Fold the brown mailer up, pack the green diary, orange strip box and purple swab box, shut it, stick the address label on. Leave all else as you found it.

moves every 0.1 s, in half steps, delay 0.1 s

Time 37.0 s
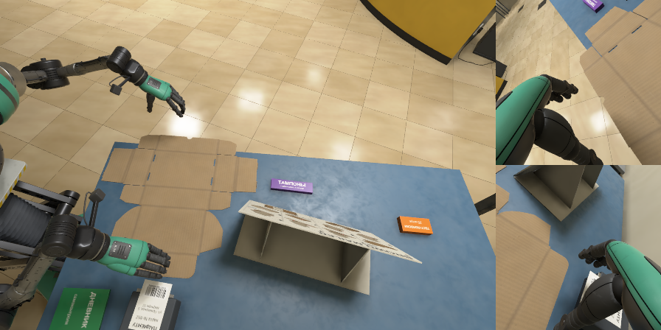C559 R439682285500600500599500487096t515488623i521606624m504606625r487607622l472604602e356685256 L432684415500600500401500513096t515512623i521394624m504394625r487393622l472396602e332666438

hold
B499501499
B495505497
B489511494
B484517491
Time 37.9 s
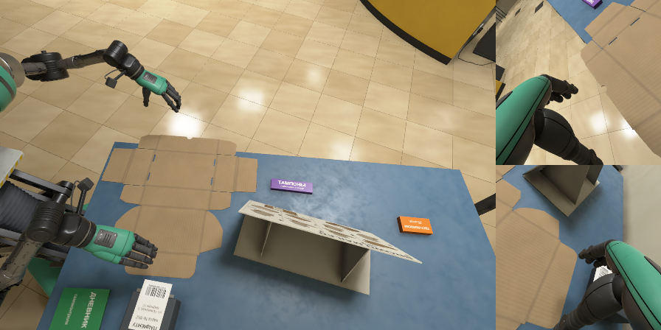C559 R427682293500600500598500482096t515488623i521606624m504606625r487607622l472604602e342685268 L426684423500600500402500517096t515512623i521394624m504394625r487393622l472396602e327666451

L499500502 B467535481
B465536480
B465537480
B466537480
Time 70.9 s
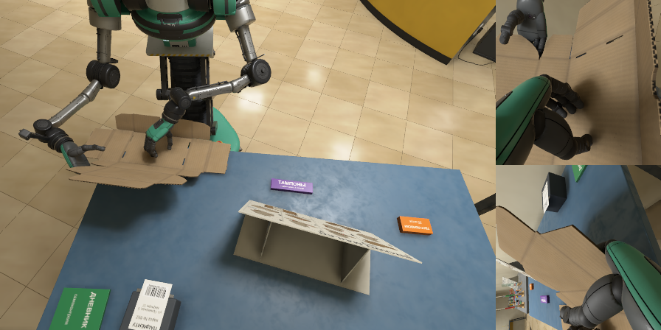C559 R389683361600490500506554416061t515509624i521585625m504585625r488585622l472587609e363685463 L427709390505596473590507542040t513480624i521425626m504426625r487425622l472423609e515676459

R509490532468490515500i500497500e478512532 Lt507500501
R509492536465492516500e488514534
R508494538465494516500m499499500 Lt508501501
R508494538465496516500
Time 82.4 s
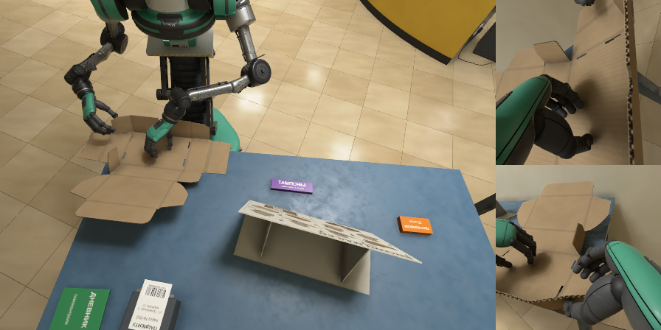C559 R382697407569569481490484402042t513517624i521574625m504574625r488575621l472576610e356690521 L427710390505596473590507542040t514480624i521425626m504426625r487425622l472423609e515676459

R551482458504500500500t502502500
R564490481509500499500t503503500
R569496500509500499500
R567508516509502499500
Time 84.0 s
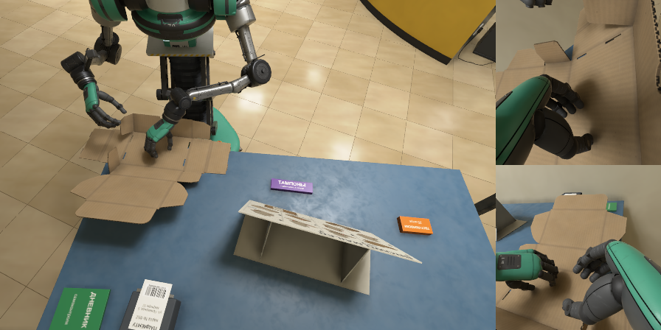C559 R389680406570570486490491401040t515519624i521575625m504574625r488575621l472576610e350691511 L427710390505596473590507542039t514480624i521425626m504426625r487425622l472423609e515676459

R405500526
R440502515
R477502504
hold
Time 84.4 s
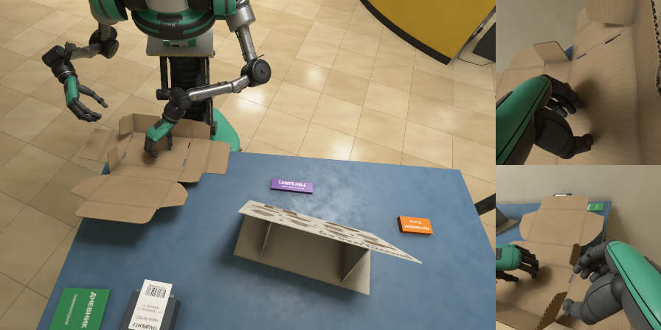C559 R376680411570570486490491401040t515519624i521575625m504574625r488575621l472576610e348688516 L427710390505596473590507542040t514480624i521425626m504426625r487425622l472423609e515676459

R502502496
hold
hold
R500502496
Lt510504500
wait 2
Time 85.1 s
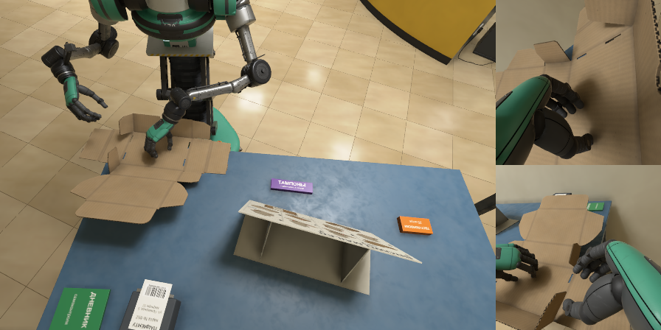C559 R376680410570570486490491401040t515519624i521575625m504574625r488575621l472576610e347688516 L427710390505596473590507542040t514480624i521425626m504426625r487425622l472423609e515676459

Lt510504501
hold
R502502496 L506526502 B500500499
R505502493 L509526504 B500500497
R510500491500498500500 L514526503502496501500 B500500494
R515500491500496500500e503504486 L520526504502494501500t510503502 B501500491
R519502490500494500500 L524526503503494503500 B501500488
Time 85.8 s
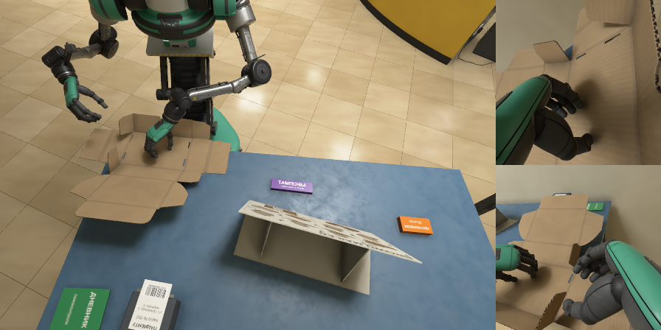C559 R376680410570570486490491401040t515519624i521575625m504574625r488575621l472576610e348689516 L427710390506596473590507542039t514480624i521425626m504426625r487425622l472423609e516676459

R523502486500494500500 L531526504503494503500 B501500485
R526502485500492500500 L535528503501492503500t510504501 B501500482
R528500483500492500500 L538528502501490503500 B501500480
R531500482500492500500 L540528501504490502500t510505501 B501500479
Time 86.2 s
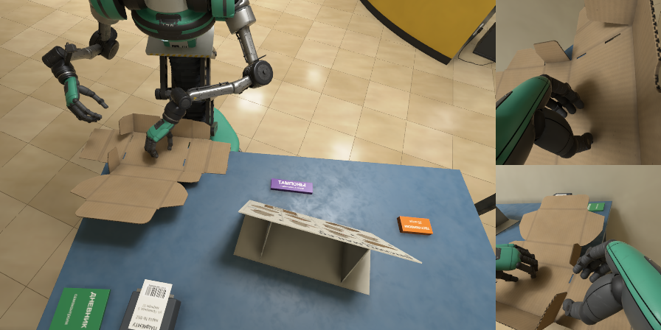C559 R376680410570570486490490401040t515519624i521575625m504574625r488575621l472576610e347689515 L427709390505596473590508542039t514479624i521425626m504426625r487425622l472423609e517675457

R533500481500492500500 L543528505504490502500t510505501 B501500478
R533502481500490500500 L546528504501490503500 B502500477
R533500481500490500500 L546528504501490503500t510506501 B502500477
R533500481500492500500 L544528503502490501500 B501500478
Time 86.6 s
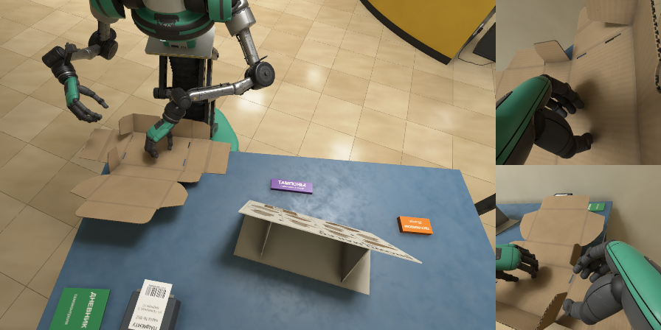C559 R376680410570570486491490401040t515519624i521575625m504574625r488575621l472576610e346690515 L428709390505596473590508542039t514479624i521425626m504426625r487425622l472423609e519675454

R531502482502492501500 L542528502502490501500 B501500478
R530500484500492500500 L540528503502490501500t509507501 B501500479
R528500485500494500500 L535528503504492502500 B501500482
R523502486500494500500 L533528503504492502500t509507501 B501500484
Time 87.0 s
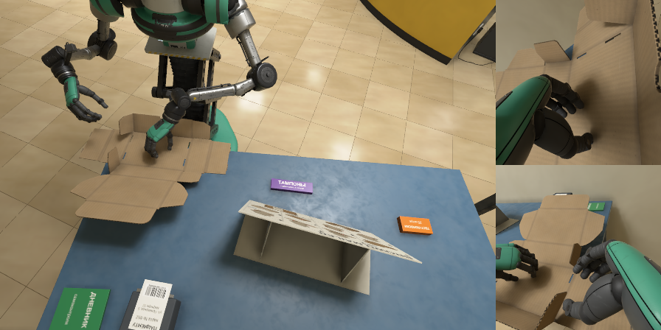C559 R376680410570570486490491401040t515519624i521575625m504574625r488575621l472576610e346690515 L427710390505596473590507543039t514479624i521425626m504426625r487425622l472423609e521674451

R520502489500494500500 L529528503501494503500 B501500486
R515500489500496500500 L524528503501496503500t509508501 B501500489
R512500492 L518528503504496502500 B501500493
R505500493500498500500 B500500496
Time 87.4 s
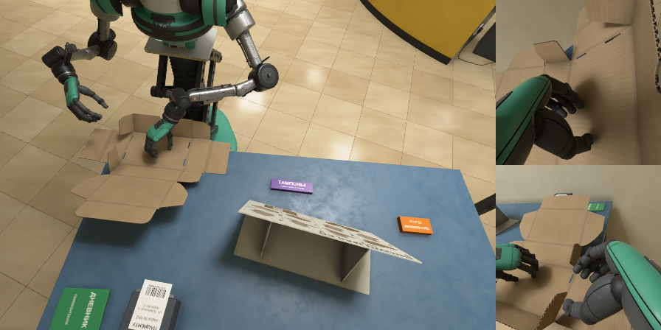C559 R376680410570570486490490401040t515519624i521575625m504574625r488575621l472576610e345690515 L427710390505596473590507542039t514479624i521425626m504426625r487425622l472423609e522673450

L508526501
R501502498
hold
hold
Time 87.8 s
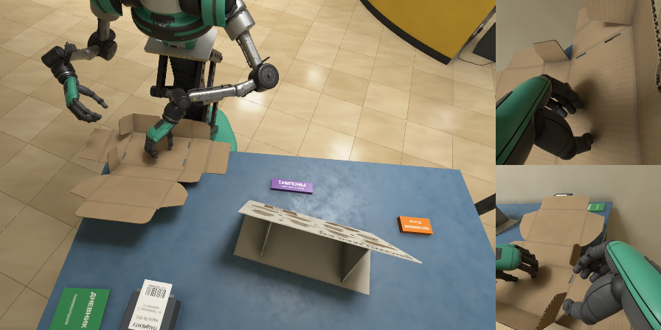C559 R376680410570570486490490401040t515519624i521575625m504574625r488575621l472576610e345690515 L427710390505596474590507542039t514479624i521425626m504426625r487425622l472423609e522673449

hold
L506460496t509514501i500495500m500495500r500495500l500495500
R502500496 L513424494507494505500t510521500i500490499m500490500r500490500l500490500
R511498494499496508500 L530412489515482517500t500512500i500491500
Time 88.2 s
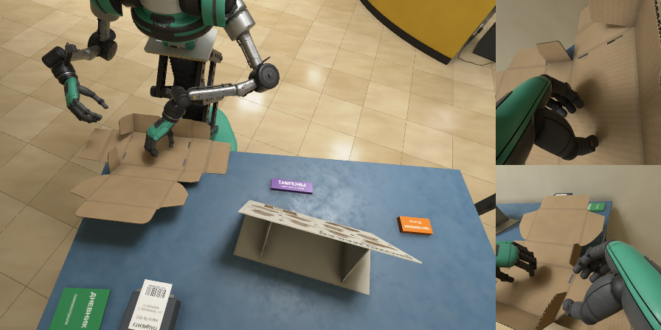C559 R376681410570570486490490401040t515519624i521575625m504574625r488575621l472576610e345690515 L429702389505597476590507544057t523492625i521420626m504421625r487420622l472418609e523671448

R522498494498490516500 L551434491526472526500t494500500
R535496488495484524500 L564444487531468530500t493494500
R546496482494480530500 L567450484531468530500t495495500
R551498480495478535500 L570460481531468530500
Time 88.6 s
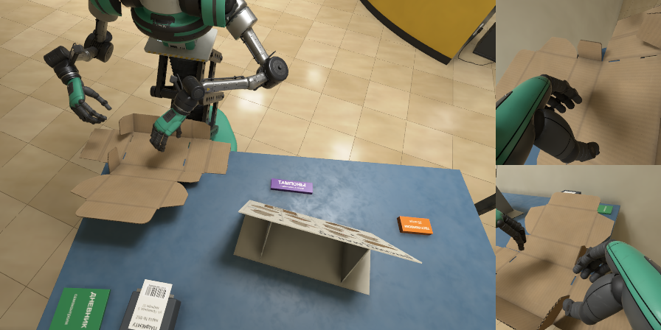C559 R383680407559581491503487401040t515519624i521575625m504574625r488575621l472576610e342688507 L440689388488599495576512564061t516492625i521415626m504416625r487415622l472413609e532665451

R553498481494478536500 L574472476530466532500t499499500
R553496481492478536500 L578484471527466535500
R553496481492478536500 L579492469524468538500
R555496481492476536500 L583502465521468539500
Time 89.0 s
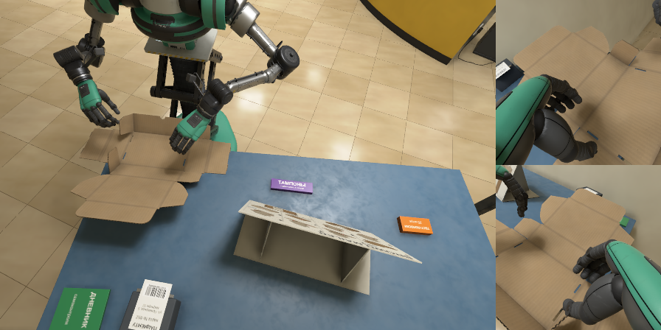C559 R393680403536593495523486404040t515519624i521575625m504574625r488575621l472576610e340685493 L455684382462592509554515583060t515491625i521415626m504416625r487415622l472413609e542659461

R555498481492476536500 L583510460519468538500
R553506481490474535500 L574518456515470536500
R551516480489472532500 L561524451514476534500
R547530480485466531500 L544530444512482529500
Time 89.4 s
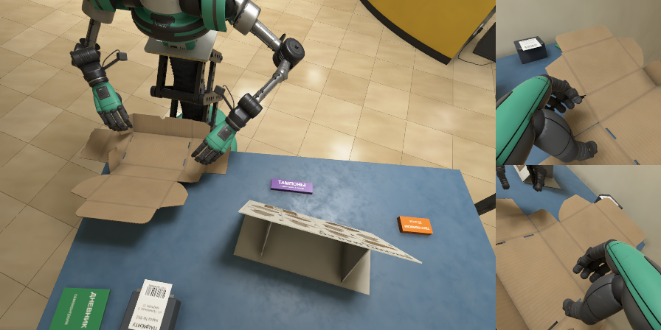C559 R404682399512599493544489411040t515519624i521575625m504574625r488575621l472576610e342681480 L470687373437577509531515594060t515491625i521415626m504416625r487415622l472413609e544661468

R546542478484462528500 L528534436512488524500
R546552478482458527500 L511540431510494519500
R543558479481458525500 L500544426507498516500
R535562482484464519500 L494546424505498515500
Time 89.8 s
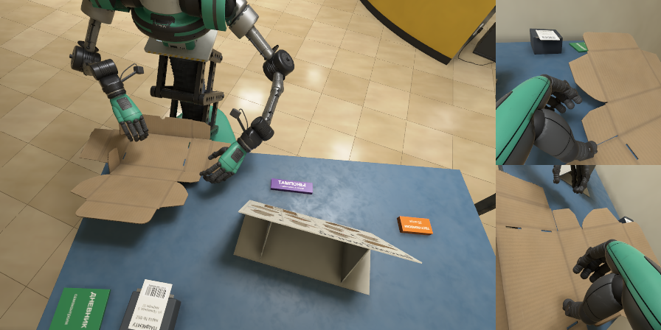C559 R412691394496599484568491427040t515519624i521575625m504574625r488575621l472576610e344679475 L474693360426566510524513596060t515491625i521415626m504416625r487415622l472413609e537668462

R527564487488472514500 L492546423505498515500
R514562493492484510500 L493544426505500515500
R505558498497494503500 L494542429504500512500
R500546500 L495528455501498507500
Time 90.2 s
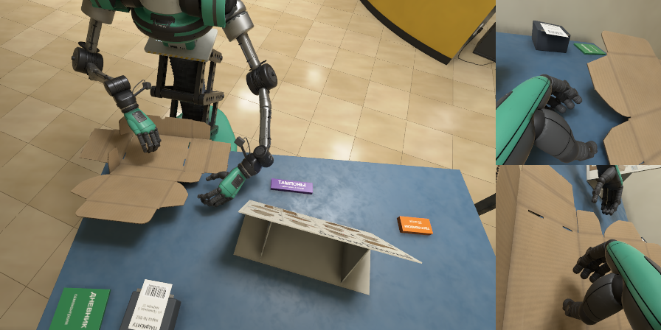C559 R416705391489596475580494440040t515519624i521575625m504574625r488575621l472576610e346681475 L472703342417555513523512597060t515491625i521415626m504416625r487415622l472413609e516670442

R499534502 L496512483
R499524502
R501520503
R499522502 L503502499500500500500
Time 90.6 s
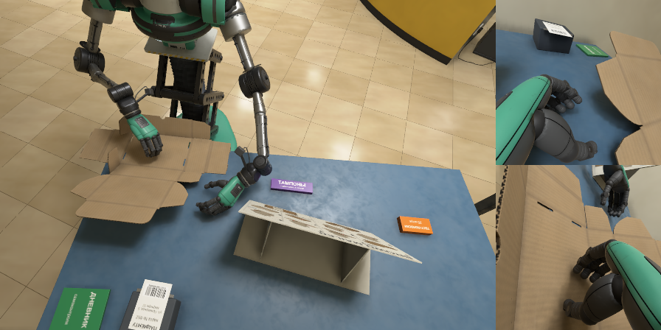C559 R417710391490596475580493440040t513519624i521575625m504574625r488575621l472576610e347682477 L472704341417554512522512597060t515491625i521415626m504416625r487415622l472413609e513669440

hold
Rt504500501
Rt505500501 L499500497
hold
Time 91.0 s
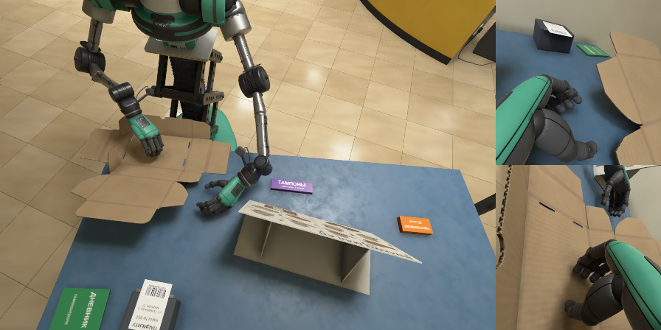C559 R417710391489596475580494440040t512519624i521575625m504574625r488575621l472576610e347682477 L472705341417554512522512597060t515491625i521415626m504416625r487415622l472413609e513669439

Rt506500501 Lm500496500r500495500l501499500
Lr500486500l501487496
Rt507500501 Ll500486495
Ll499487494
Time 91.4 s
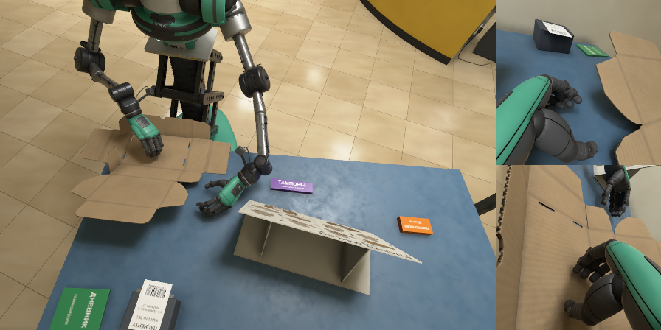C559 R417710391489596475580494440040t513519624i521575625m504574625r488575621l472576610e347682477 L472705341417554512522512597062t515491625i521415626m504412625r487404622l473403606e513669440

Rt508501501
hold
Rt508501501
Rt508501501
Rt509501501
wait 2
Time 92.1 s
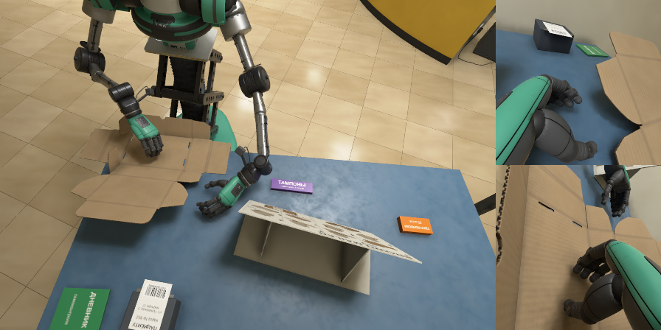C559 R416710391489596475580494441040t514519625i521575625m504574625r488575621l472576610e347682477 L472705341417554512522512597062t515491625i521415626m504412625r487402622l472396602e513669440

hold
Rt509501500
L498500499
Rt510501500
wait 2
L474512505503502499500
L448520511503504497500
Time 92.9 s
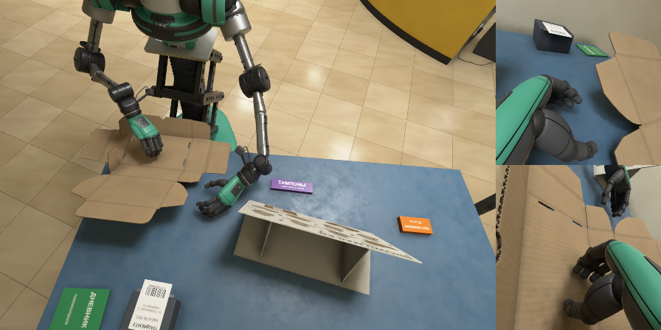C559 R416710391489596475580494441040t514519624i521575625m504574625r488575621l472576610e347682477 L471704341417554512522512597062t515491625i521415626m504412625r487402622l472396602e513670440

Rt510501501 L443514518506504502500
L454500522509502510500
Rt511500501 L468488530513502516500
L476476533520502521500
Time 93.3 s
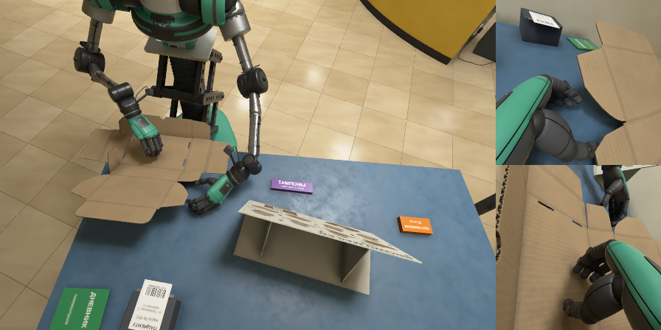C559 R416709391489596475580494441040t514519624i521575625m504574625r488575621l472576610e347681476 L460706346415550517524508597062t515491625i521415626m504412625r487402622l472396602e512674444

L476476531527500519500
L470484527533500514500t502500499e517500511
L463492517536504508500
Rt511501500 L459494511532508506500t504501499
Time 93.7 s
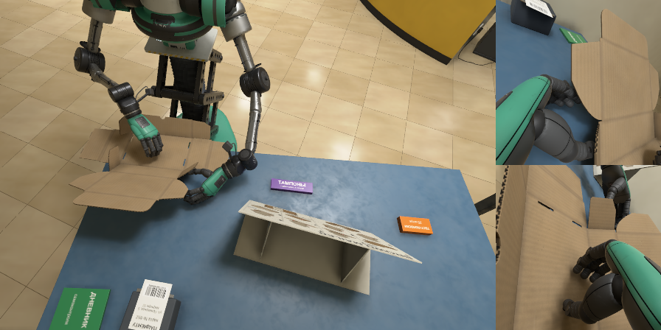C559 R416709391489596475580494441040t515519625i521575625m504574625r488575621l472576610e347682476 L455701353410536526524491597062t514490624i521415626m504412625r487402622l472396602e515675446

L463500517515510506500t505501500
L473504530496508505500t505501501
L485506543479506504500t503500502
L491506550467504506500t500499502i501501499
